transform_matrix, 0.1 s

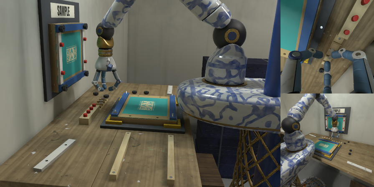R 531 -107 77, 0 0 -100, 100 -10 0, 24, tips 0 -20 132, 17 10 133, -17 10 133. Base. Camera 258 1014 384, 10 -96 -27, -99 -12 3
matrix: 0.096 0.995 -0.002 0.531 0.995 -0.096 0.001 -0.107 0.001 -0.002 -1.000 0.077; gripper: 0.024; thumb: 0.000 -0.020 0.132; index: 0.017 0.010 0.133; middle: -0.017 0.010 0.133
base: 0.000 0.000 0.000

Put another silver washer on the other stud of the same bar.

matrix: 0.114 0.993 0.006 0.550 0.994 -0.114 0.001 -0.151 0.001 0.006 -1.000 0.066; thumb: 0.000 -0.021 0.132; index: 0.016 0.009 0.133
